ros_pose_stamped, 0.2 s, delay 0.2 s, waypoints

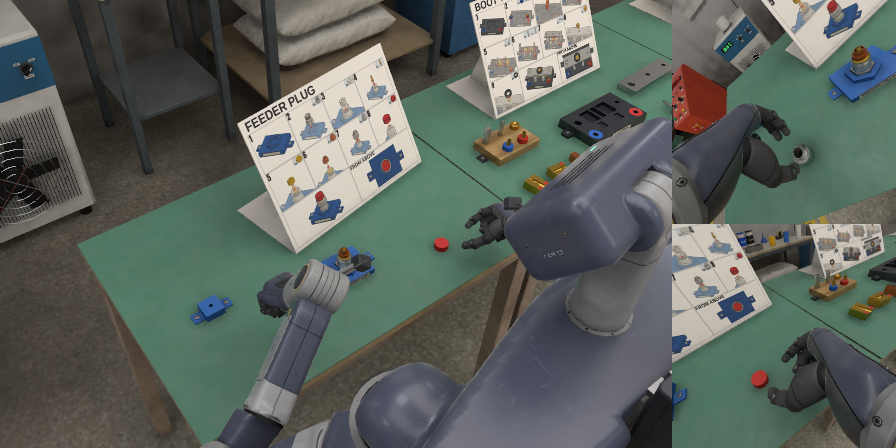R 460 -313 52, 54 46 -71, 65 -76 0, 27, tips 16 18 124, 15 76 125, 6 43 75, -10 40 66, -21 39 59. L 486 107 70, 0 0 -100, -100 -1 0, 43, tips 15 -19 124, 24 -76 125, 6 -77 125, -10 -40 65, -21 -39 59. Base. Camera -155 479 1051, 57 -42 -71, -59 -81 0
right_pose: {position: {x: 0.4604, y: -0.3126, z: 0.0524}, orientation: {x: -0.866, y: -0.320, z: -0.361, w: 0.131}}
right_gripper: {position: 0.0269}
right_thumb: {thumb_x: 0.0155, thumb_y: 0.0177, thumb_z: 0.1243}
right_index: {index_x: 0.0153, index_y: 0.0758, index_z: 0.1252}
right_middle: {middle_x: 0.0062, middle_y: 0.0434, middle_z: 0.0747}
right_ring: {ring_x: -0.0099, ring_y: 0.0404, ring_z: 0.0662}
right_little: {little_x: -0.0207, little_y: 0.0391, little_z: 0.0593}
left_pose: {position: {x: 0.4862, y: 0.1072, z: 0.0704}, orientation: {x: 0.710, y: -0.705, z: 0.001, w: 0.001}}
left_gripper: {position: 0.0426}
left_thumb: {thumb_x: 0.0149, thumb_y: -0.0186, thumb_z: 0.1242}
left_index: {index_x: 0.0236, index_y: -0.0760, index_z: 0.1251}
left_middle: {middle_x: 0.0063, middle_y: -0.0765, middle_z: 0.1248}
left_ring: {ring_x: -0.0101, ring_y: -0.0404, ring_z: 0.0652}
left_little: {little_x: -0.0211, little_y: -0.0390, little_z: 0.0587}
base: {forward: 0.0000, left: 0.0000, turn_left: 0.000}

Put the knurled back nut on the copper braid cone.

right_pose: {position: {x: 0.4605, y: -0.3129, z: 0.0524}, orientation: {x: -0.866, y: -0.320, z: -0.361, w: 0.131}}
right_gripper: {position: 0.0265}
right_thumb: {thumb_x: 0.0154, thumb_y: 0.0176, thumb_z: 0.1244}
right_index: {index_x: 0.0152, index_y: 0.0760, index_z: 0.1252}
right_middle: {middle_x: 0.0061, middle_y: 0.0435, middle_z: 0.0751}
right_ring: {ring_x: -0.0101, ring_y: 0.0403, ring_z: 0.0655}
right_little: {little_x: -0.0202, little_y: 0.0391, little_z: 0.0597}
left_pose: {position: {x: 0.4868, y: 0.1057, z: 0.0577}, orientation: {x: 0.710, y: -0.704, z: 0.000, w: 0.002}}
left_gripper: {position: 0.0478}
left_thumb: {thumb_x: 0.0147, thumb_y: -0.0152, thumb_z: 0.1244}
left_index: {index_x: 0.0236, index_y: -0.0778, index_z: 0.1253}
left_middle: {middle_x: 0.0063, middle_y: -0.0786, middle_z: 0.1250}
left_ring: {ring_x: -0.0101, ring_y: -0.0405, ring_z: 0.0665}
left_little: {little_x: -0.0209, little_y: -0.0391, little_z: 0.0589}
base: {forward: 0.0001, left: 0.0001, turn_left: 0.000}
